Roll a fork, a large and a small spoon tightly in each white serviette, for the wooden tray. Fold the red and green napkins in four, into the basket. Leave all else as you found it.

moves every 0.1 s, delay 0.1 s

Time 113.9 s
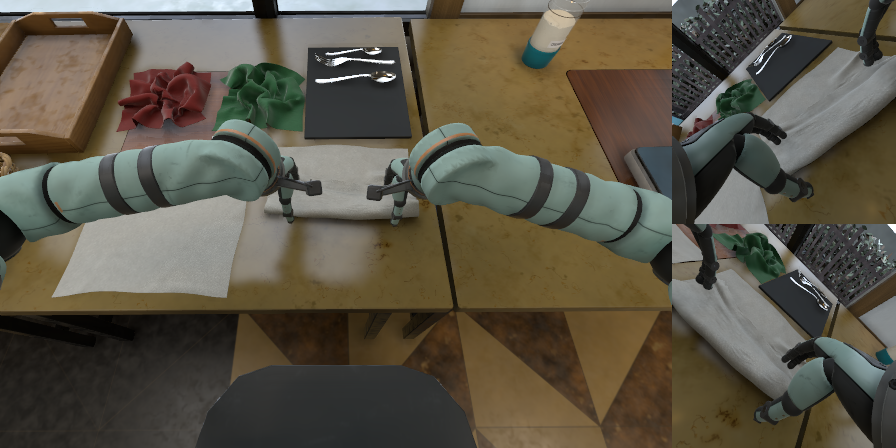C562 R529620324489599489498511599067t513499605i517579605m503579605e606584283 L487621324512599489501489401067t513500604i517421605m504421605e409578287 E500552

R494497486513500503500 L505497484512500497500
R494498486513500503500 L505498484512499498500
R495499486512500502500 L506498484512499498500
R496498490509500502500 L505498488509500498500
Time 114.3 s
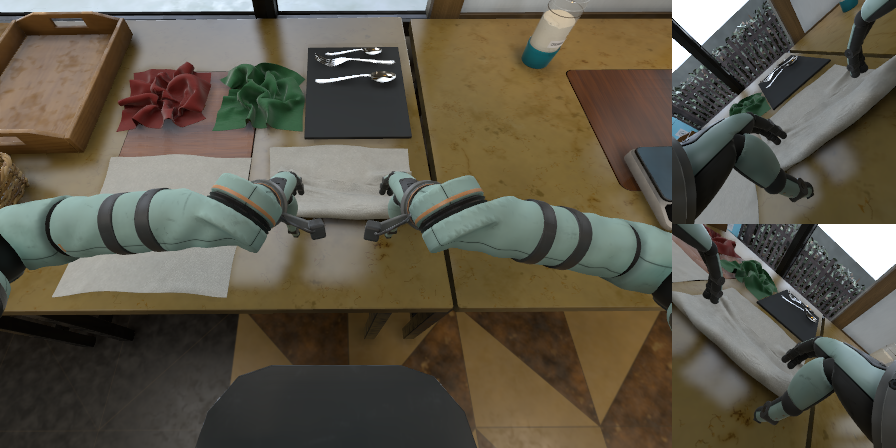C562 R527620319484598508498492600067t513499605i517579605m503579605e607590278 L490620318516598508502508400066t513500604i517421605m504421605e409585283 E500552

R497498495 L502499494505500499500
R499499498
hold
hold
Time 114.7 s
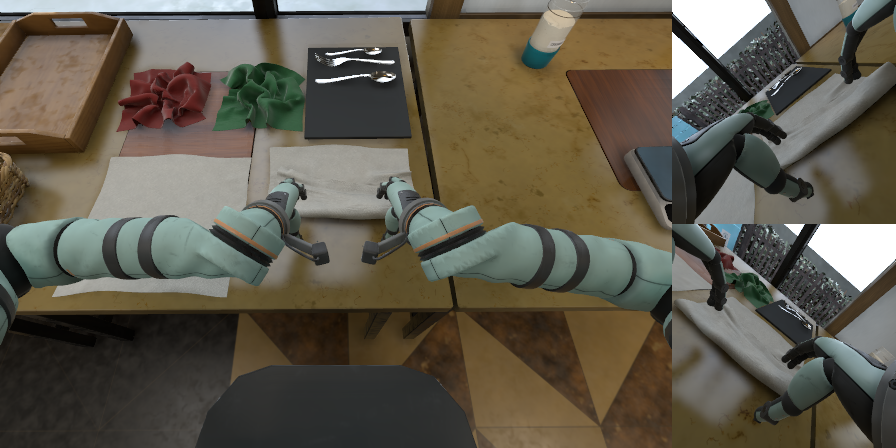C562 R526620317483598514498486599067t513499605i517579605m503579605e607591277 L491620316517598514502514401066t513500604i517421605m504421605e409586282 E500552

R499499506499500500500i500498501 L503499507498500499500t500503500i500497500m500497500
R498500512497500501500t500504500i500495500m500498500 L505500515496500498500
R498501515495500501500t500501499i500499500m500499500 L506501518495500498500
R498502515495500501500t500502500i500499500m500498500 L506501518495500498500e504491510
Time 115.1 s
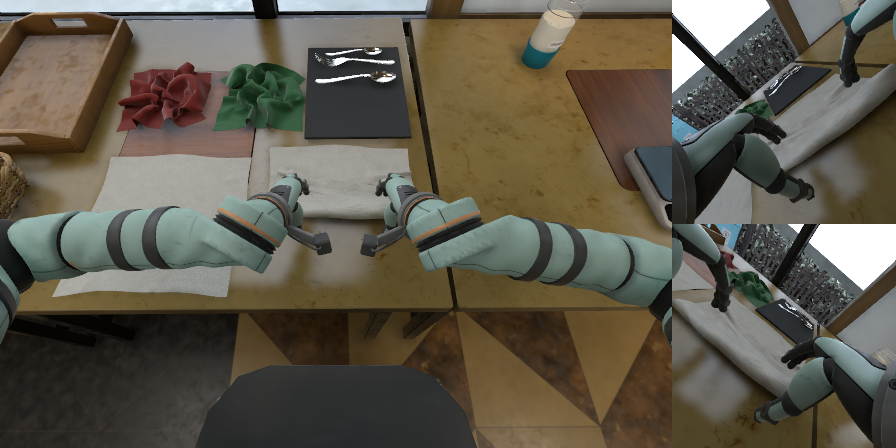C562 R525620321482598510498489599063t513501605i517576605m503578605e606589279 L492621321518598510502510401072t513503604i518418605m504419605e410585284 E500552

R498501514496500501500t500499500i500502500m500500501 L505501518496501498500
R498501514496500501500 L505501517496501498500
R498500514496500501500 L506501516496500498500
R498501513496500502500 L505501516496500498500
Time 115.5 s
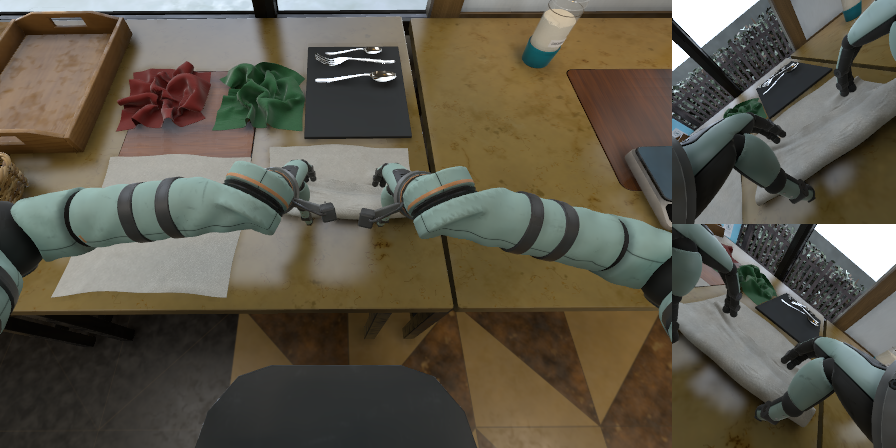C562 R524621327481598503498496600064t513501605i517577605m503578606e605587282 L495622329521598503502503400072t513503604i518418605m504418605e413581287 E500552

R498503508 L503503510
R499505503 L501505504
R500507500m500500499 L500506501
R500506500500500500500 L500506500
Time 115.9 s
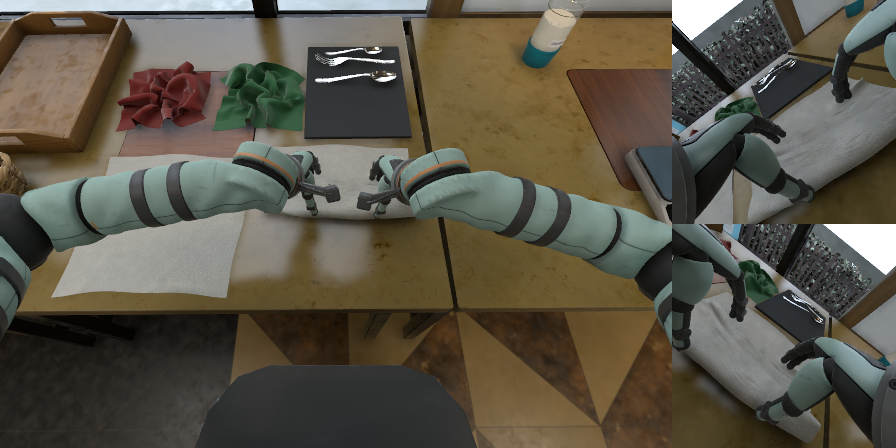C562 R524624330480598500499499600065t513501605i517578605m503578606e604588282 L496624333523597500502500400072t513503604i518418605m504418605e414582288 E500552

R500506500 L500507500
R500507500 L500507500
R500507501 L500506500
R500506501 L500506500
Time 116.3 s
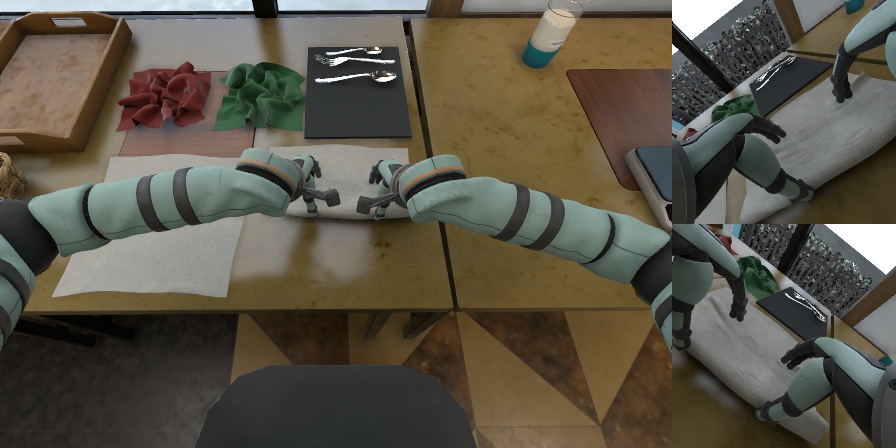C562 R524627331479598500498500600065t513501605i517578605m503578605e603589281 L496628333523597500502500400072t513503604i518418605m504418605e414584287 E500552

R500505500 L500505500
R500504499e499499502 L500504499
R500503499 L500503499
R500502499 L499503499
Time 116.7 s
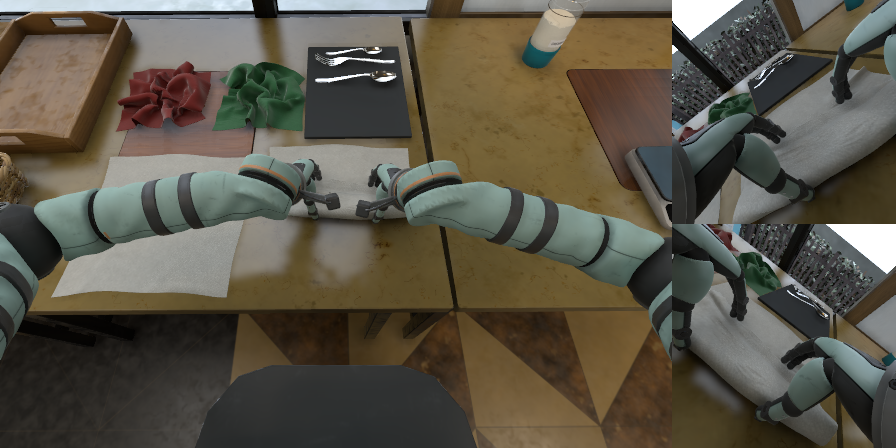C563 R524630331480598500499499600065t513501605i517578605m503578605e603589281 L496630333523597500502500400072t513503604i518418605m504418605e415585286 E500552

R500503499 L499503499
R500503499 L500502499
L500501499
hold
